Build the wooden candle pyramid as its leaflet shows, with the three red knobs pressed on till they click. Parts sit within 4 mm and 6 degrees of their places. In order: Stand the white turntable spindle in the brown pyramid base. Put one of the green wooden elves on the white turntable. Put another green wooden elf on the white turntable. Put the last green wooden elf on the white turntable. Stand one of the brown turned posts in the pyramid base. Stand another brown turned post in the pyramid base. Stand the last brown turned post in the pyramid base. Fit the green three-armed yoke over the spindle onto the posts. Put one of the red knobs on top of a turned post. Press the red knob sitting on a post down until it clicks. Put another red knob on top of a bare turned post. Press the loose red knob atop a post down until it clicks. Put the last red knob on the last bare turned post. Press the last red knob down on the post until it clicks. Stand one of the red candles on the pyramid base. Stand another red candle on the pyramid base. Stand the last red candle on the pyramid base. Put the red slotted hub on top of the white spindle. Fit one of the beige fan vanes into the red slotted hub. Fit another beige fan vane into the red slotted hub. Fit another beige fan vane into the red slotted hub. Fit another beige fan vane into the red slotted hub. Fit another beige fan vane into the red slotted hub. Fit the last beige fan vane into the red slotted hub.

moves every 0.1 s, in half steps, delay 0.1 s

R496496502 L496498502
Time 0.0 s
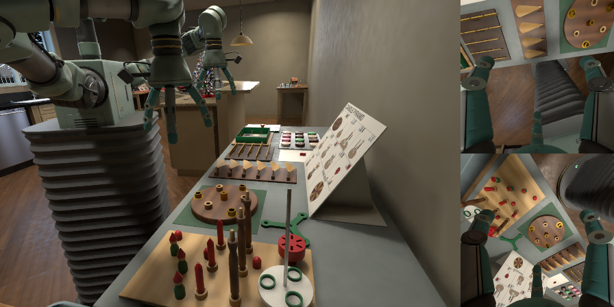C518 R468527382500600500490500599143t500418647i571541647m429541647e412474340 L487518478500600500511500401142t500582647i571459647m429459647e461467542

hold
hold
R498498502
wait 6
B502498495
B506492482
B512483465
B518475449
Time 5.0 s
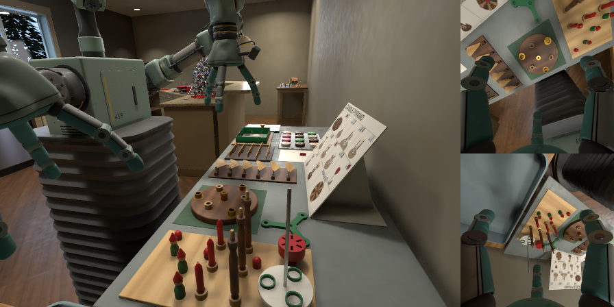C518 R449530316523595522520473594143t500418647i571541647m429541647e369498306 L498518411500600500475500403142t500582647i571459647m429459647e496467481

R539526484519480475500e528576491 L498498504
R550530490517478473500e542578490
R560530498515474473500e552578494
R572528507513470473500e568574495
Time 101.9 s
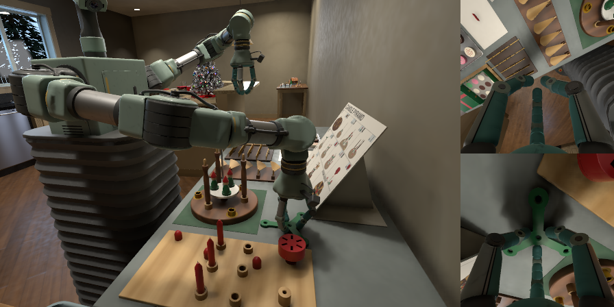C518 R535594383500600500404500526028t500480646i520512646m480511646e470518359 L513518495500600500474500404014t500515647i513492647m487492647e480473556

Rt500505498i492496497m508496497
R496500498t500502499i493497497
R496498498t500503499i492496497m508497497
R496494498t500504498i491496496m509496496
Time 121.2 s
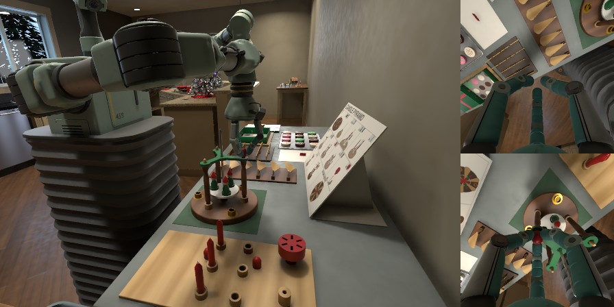C518 R507552411500600500400500508014t500486646i513507646m487507646e467492352 L513518495500600500474500404014t500515647i513492647m487492647e480473556

R496502498
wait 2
R496498498t500508496i490494494m509495495
R498496498t500502499i497499499m502499499
Rt500499500i501500500m499500500
R498494498t500498500i502501500m498501500
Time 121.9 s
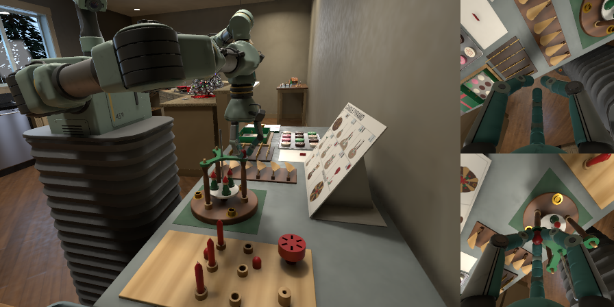C518 R507552411500600500400500508016t500485646i514508647m486508647e467492352 L513518495500600500474500403014t500515647i513492647m487492647e480473556

R496490500t500497500i503501500m497501500
R496484500t500495500i504502500m496502500
R496472500t500495500i504502500m496502500
R498464498i503502500
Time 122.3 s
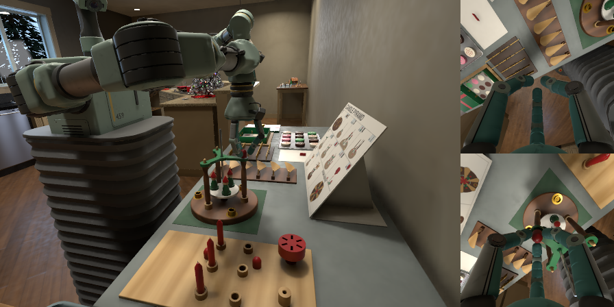C518 R507550411500600500400500508025t500480646i517509647m482510647e467491352 L513518495500600500474500404014t500515647i513492647m487492647e480473556

R498468498
hold
hold
hold
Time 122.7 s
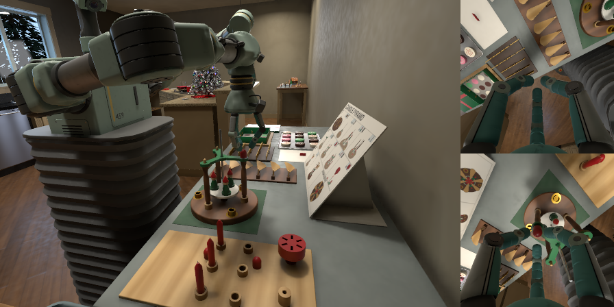C518 R507547411500600500400500508028t500478646i519511647m481511647e466489353 L513518495500600500474500404014t500515647i513492647m487492647e480473556

hold
R496500498t500504500i495498500m505498500
hold
R496502498t500504500
Rt500504500i495497500m505497500
R498502498t500504500i496497500m504497500
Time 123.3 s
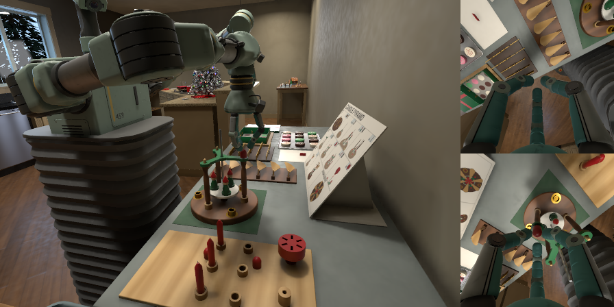C518 R507547411500600500400500508019t500482646i515509647m485509647e466489353 L513518495500600500474500403014t500515647i513492647m487492647e480473556

Rt500504500i495497500m505497500
R498502498t500504501i495497500m505497500
R496502500t500504501i495497500m505497500
R496506500t500505500i495497500m505497500
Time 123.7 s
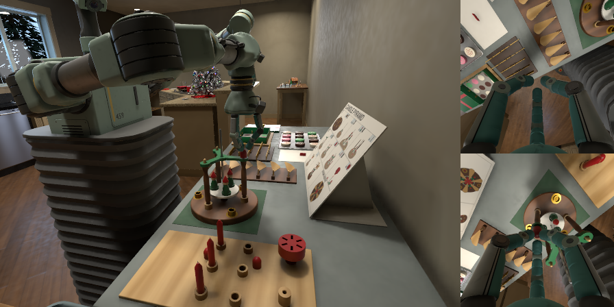C518 R507548411500600500400500508008t500487647i510505647m490505647e466489352 L513518495500600500474500404014t500515647i513492647m487492647e480473556

R496510500t500506500i495497500m505497500
R498514498t500506499
R498518498i498499499m502499499
R498522498t500506496i491496494m509496494
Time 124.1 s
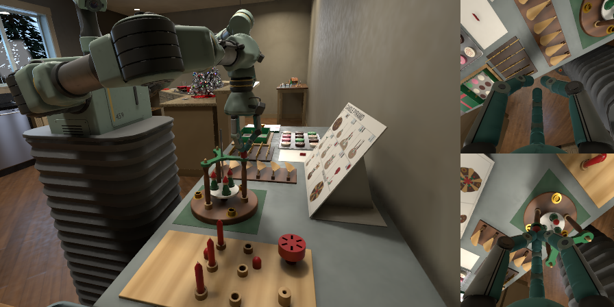C518 R507548411501600500400501508000t500491648i507503648m493503648e467490353 L513517495500600500474500404014t500515647i513492647m487492647e480473556

R498528496
R498532496
R498536496
R498536496
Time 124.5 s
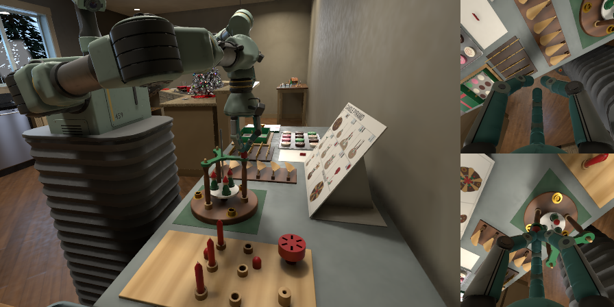C518 R507549411501600500400501508001t500491646i508503646m492503646e467490352 L512517495500600500474500403014t500515647i513492647m487492647e480473556

hold
hold
R498516494
R496496492t500501499i496499498m505499498
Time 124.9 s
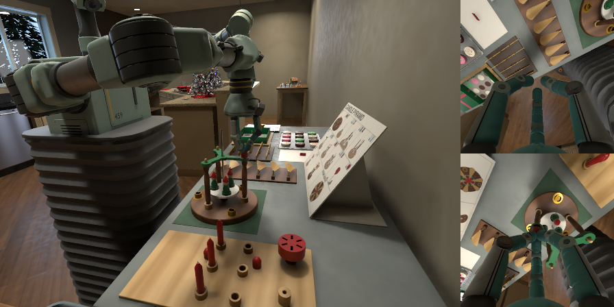C518 R507549411502600500400502508001t500491646i508503646m492503646e467490352 L513517495500600500474500403014t500515647i513492647m487492647e481473556

R489480476498502502500t500493500i505504500m496504500
R478470457500508502500t500488500i511508500m489508500
R461486425500518500500t500487501i512508501m487508501
R446512400500528500500t500492501i509506501m491506501
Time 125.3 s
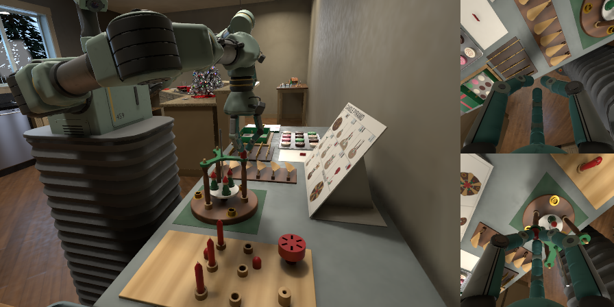C518 R505546406500600500401500512020t500481646i515508646m485508646e464488348 L514518495499600500474499404014t500515647i513492647m487492647e480473556

R437542382500536500500t500497500
R437558374500540502500i501501500m499501500
R439566374500542502500
R441566374500542502500
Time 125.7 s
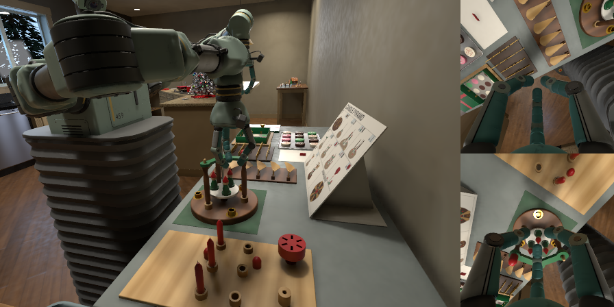C518 R496554387500600500405500531028t500478646i519511647m481511647e452494332 L513517495500600500474500404014t500515647i513492647m487492647e480473556

R439568376498542502500
R439570378498542502500
R442578386498534502500
R448588400500526502500
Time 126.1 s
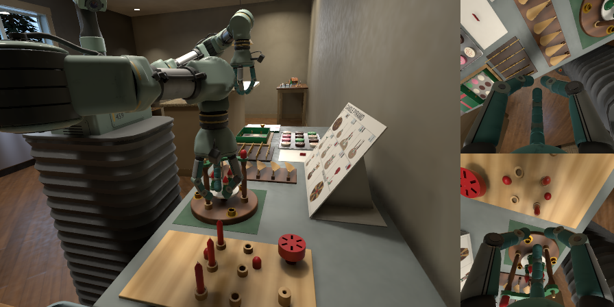C518 R487565368499600500414499552028t500478646i519511647m481511647e438502319 L513518495500600500474500403014t500515647i513492647m487492647e480473556

R461590425
R474584451
R485566475
R494546488
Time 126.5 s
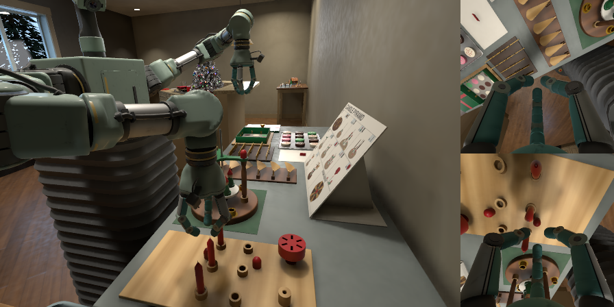C518 R482579358498600500418498557028t500478646i519511647m481511647e429509314 L513517495500600500474500403014t500515647i513492647m487492647e480473556

R496526498
hold
hold
R498498500
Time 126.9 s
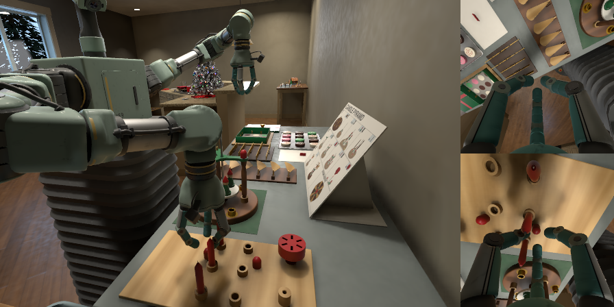C518 R482582358498600500418498557028t500478646i519511647m481511647e429511314 L513517495500600500474500404014t500515647i513492647m487492647e480473556

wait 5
R498496502
hold
hold
R500518506500500496500
R502536508
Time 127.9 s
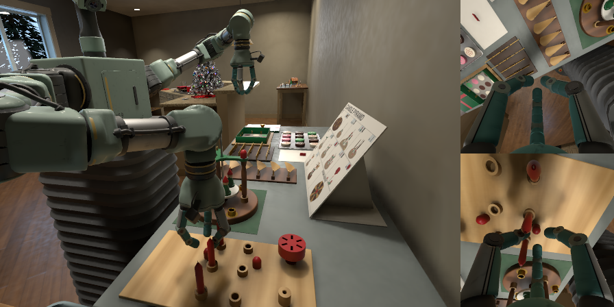C518 R482583358498600500418499557028t500478646i519511647m481511647e429511314 L513517495500600500474500403014t500515647i513492647m487492647e480473556

R502552508500500496500
R500550504
R498536502
hold
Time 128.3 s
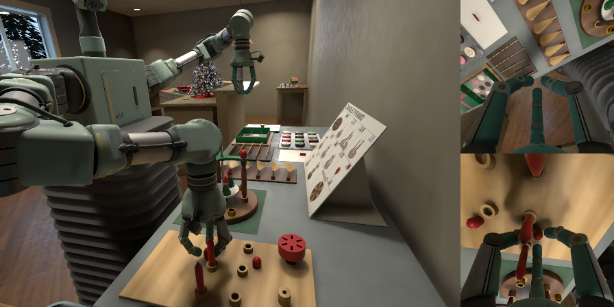C518 R483590359500600500418500557028t500478646i519511647m481511647e430516315 L513518495500600500474500403014t500515647i513492647m487492647e480473556

hold
hold
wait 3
Rt500505500i496497500m505497500
hold
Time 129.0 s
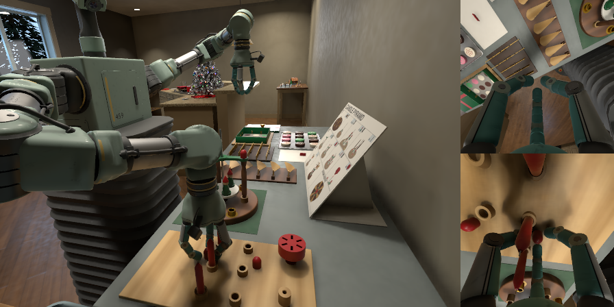C518 R483591359500600500418500557028t500478646i519511647m481511647e429517315 L513517495500600500474500404014t500515647i513492647m487492647e480473556

Ri496497500
Rt500505500i495498500m505497500
Rt500505500i495498500m505497500
Rt500502500i497499500m503498500
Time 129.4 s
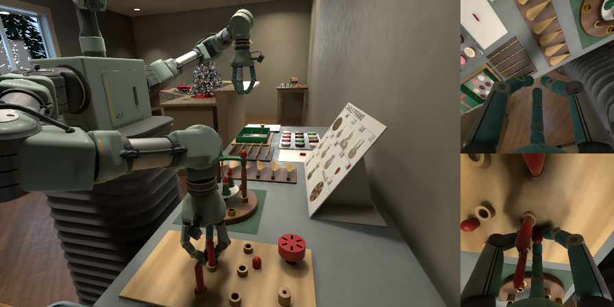C518 R483591359500600500418500557017t500484647i515508647m486508647e429517315 L513517495500600500474500403014t500515647i513492647m487492647e480473556

Rt500504498i493496496m507496496
Rt500509495i487492492m513493492
Rt500513493i483490489m517490489
Ri484491490
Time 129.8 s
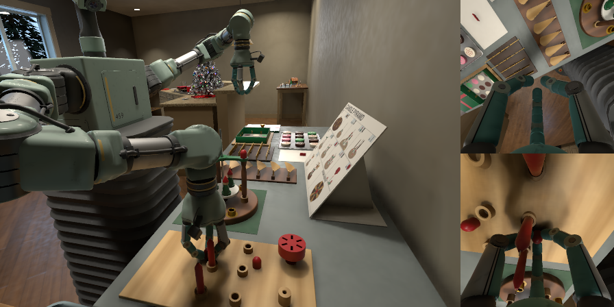C518 R483591359500600500418500557014t500485646i513507646m488507647e429517315 L513518495500600500474500403014t500515647i513492647m487492647e480473556

R498486500
R498466500
R496436504
R492406512
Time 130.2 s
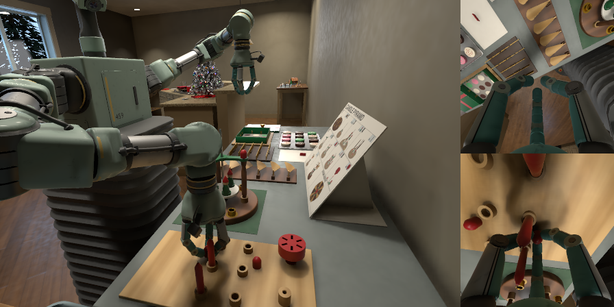C518 R483588359500600500418500557014t500485646i513507646m488507647e429515315 L513518495500600500474500404014t500515647i513492647m487492647e480473556

R485386531
R476378555500496500500
R467384579500492500500
R464396601500486500500
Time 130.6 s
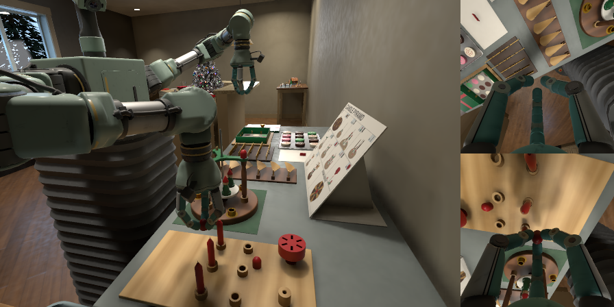C518 R480570365501600500417501556014t500485646i513507646m488507647e431506315 L513517495500600500474500404014t500515647i513492647m487492647e480473556

R468406615500486500500
R477414623500484500500
R491418622500486500500
R505422620500486500500
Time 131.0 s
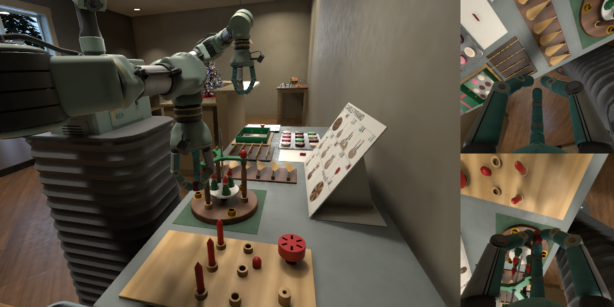C518 R476556383501600500413501549014t500485646i513507646m488507647e442499322 L513517495500600500474500403014t500515647i513492647m487492647e480473556

R514430608500486500500
R516442591500488502500
R515458571
R510472554
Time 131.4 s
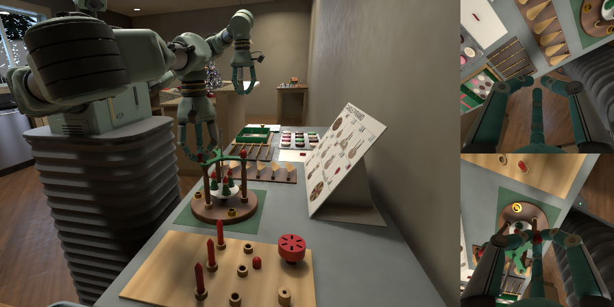C518 R479547399500600499410501543014t500485646i513507646m488507647e454492334 L513518495500600500474500404014t500515647i513492647m487492647e480473556

R507486536
R503500520
R500508508
R498512502
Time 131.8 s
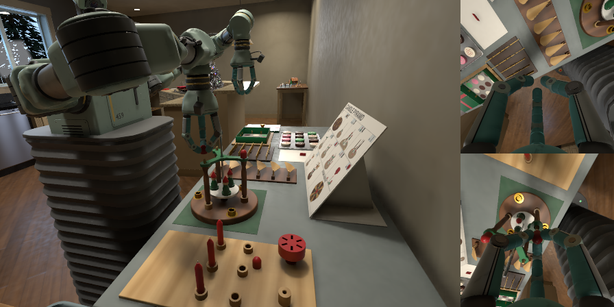C518 R480546404500600499410500543014t500485646i513507646m488507647e457492338 L513518495500600500474500404014t500515647i513492647m487492647e480473556

hold
hold
hold
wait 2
R498498498
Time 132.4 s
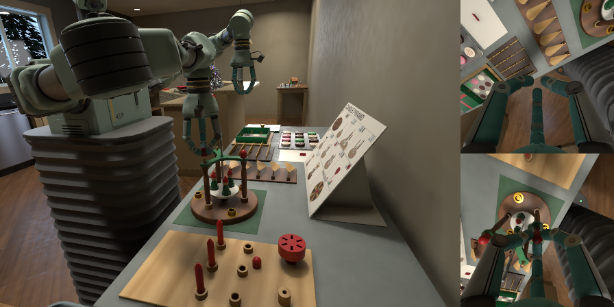C518 R480547404500600500409500543014t500485646i513507646m488507647e457493338 L513518495500600500474500403014t500515647i513492647m487492647e480473556

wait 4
R496498498
hold
hold
hold
R498500498i485491491m515491490
R498502498
R498506498
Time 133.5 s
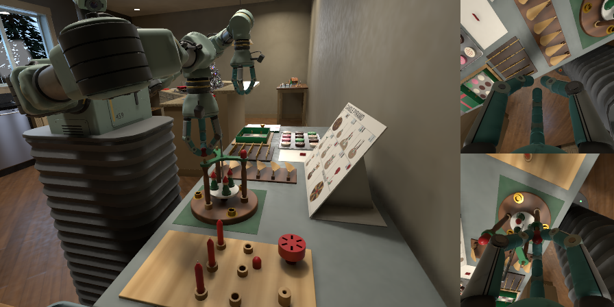C518 R480547404500600500409500543014t500485646i513507646m488507646e457493338 L513518495500600500474500404014t500515647i513492647m487492647e480473556

R498508498
R498510498
R498510498
R498512498
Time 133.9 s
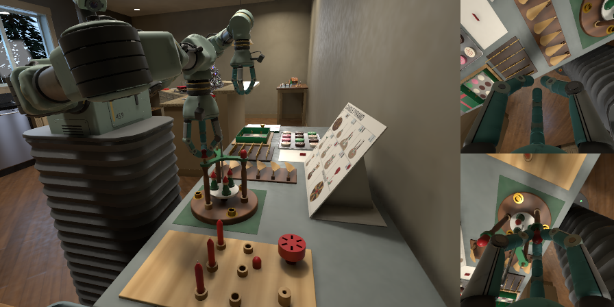C518 R480549404500600500409500543014t500485646i513507646m488507646e457494338 L513518495500600500474500404014t500515647i513492647m487492647e480473556

R498512498
R496512498
R496510498
R496510498
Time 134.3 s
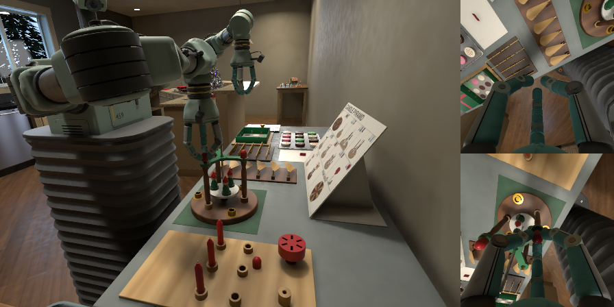C518 R480551403500600500410500543014t500485646i513507646m488507646e457495337 L513518495500600500474500404014t500515647i513492647m487492647e480473556

hold
hold
hold
Rt500509495i489493494m511493494
